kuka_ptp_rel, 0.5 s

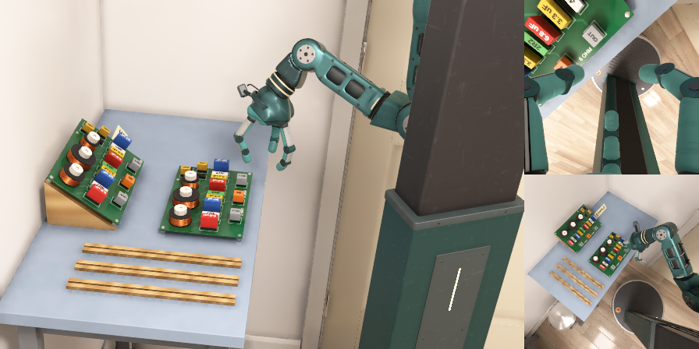R joints -39 -11 122 27 -80 140, 262 213 103, 0 1 -100, -13 -99 -1, 68, tips 0 -42 152, 37 21 153, -37 21 153. Torso joints 830. Base. Camera -1089 795 949, 79 -33 -52, -35 -93 7

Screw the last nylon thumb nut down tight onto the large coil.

PTP_REL {A1 21.45, A2 -6.36, A3 7.12, A4 8.73, A5 -11.02, A6 -16.76}
GRIP(68.2)
